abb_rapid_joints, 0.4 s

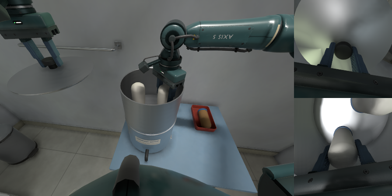R joints 113 35 -103 106 -71 86 -47, 424 -120 970, 0 0 -100, 90 43 0, 54. L joints 121 44 -96 85 -68 106 -137, 476 245 1101, 0 -1 -100, 0 100 -1, 35. Torso joints 318. Base. Camera 112 -11 1252, 73 -9 -68, -13 -99 0
T_ROB_R: MoveAbsJ [113.2,35.1,-102.8,106.1,-71.5,85.7,-47.3], vmax, fine, tool0;
T_ROB_R: g_MoveTo 53.5;
T_ROB_L: MoveAbsJ [121.2,43.6,-96.4,84.8,-68.1,106.5,-136.6], vmax, fine, tool0;
T_ROB_L: g_MoveTo 34.8;
Set_torso [317.9];
Set_base [0.0,0.0,0.0];

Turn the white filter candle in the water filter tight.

T_ROB_R: MoveAbsJ [117.4,34.0,-107.9,106.1,-68.9,82.1,4.5], vmax, fine, tool0;
T_ROB_R: g_MoveTo 47.5;
T_ROB_L: MoveAbsJ [121.3,43.5,-96.4,84.7,-68.1,106.5,-136.7], vmax, fine, tool0;
T_ROB_L: g_MoveTo 0.0;
Set_base [-0.2,0.0,0.0];
